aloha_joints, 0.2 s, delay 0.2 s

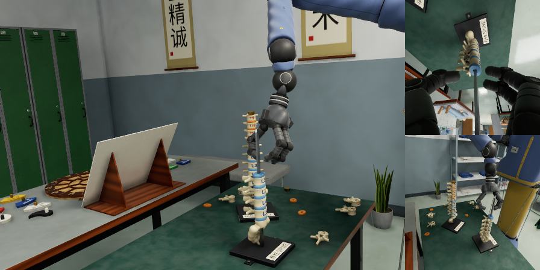R joints 111 13 -126 127 -36 -19 49, 585 128 296, 22 37 -90, -82 57 3, 47, tips 0 -36 159, 15 34 161, -15 33 160. Torso joints 795. Base. Camera 303 1236 596, 39 -90 -18, -92 -38 -7
[1.939, 0.230, -2.196, 2.213, -0.628, -0.332, 0.848, 0.31, 0.000, -0.036, 0.159, 0.015, 0.034, 0.161, -0.015, 0.033, 0.160, 0.795, 0.000, 0.000, 0.000]

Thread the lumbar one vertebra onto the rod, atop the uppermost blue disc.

[1.950, 0.383, -2.278, 2.316, -0.608, -0.349, 0.766, 0.31, 0.000, -0.036, 0.159, 0.015, 0.034, 0.160, -0.015, 0.034, 0.160, 0.794, 0.000, 0.000, 0.000]
